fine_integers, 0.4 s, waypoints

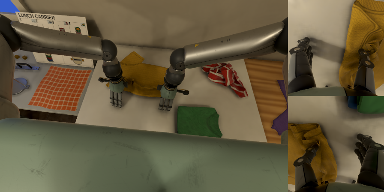R 421 -82 841, 1 2 -100, -100 5 0, 101, tips 0 -58 146, 23 61 147, 0 61 146, -23 61 146. L 432 171 841, 0 0 -100, 98 -18 0, 126, tips 0 73 146, 23 -74 147, 0 -74 147, -23 -74 147. Base. Head 6 64. Camera 114 7 1495, 43 4 -90, 10 -100 0
42109,-8234,84124,-21515,22623,203,10112,0,-5801,14568,2303,6104,14669,0,6080,14643,-2303,6080,14641,43180,17121,84132,-24080,-20165,-94,12610,0,7280,14623,2303,-7403,14674,0,-7427,14679,-2303,-7397,14686,0,0,0,980,11217

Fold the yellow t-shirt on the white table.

42516,-8276,83878,-21619,22707,391,10327,0,-6059,14594,2303,6059,14590,0,6102,14612,-2303,6059,14610,43849,17042,83893,-23966,-20072,92,12610,0,7397,14497,2303,-7443,14622,0,-7386,14719,-2303,-7387,14693,8,-14,-1,976,11213
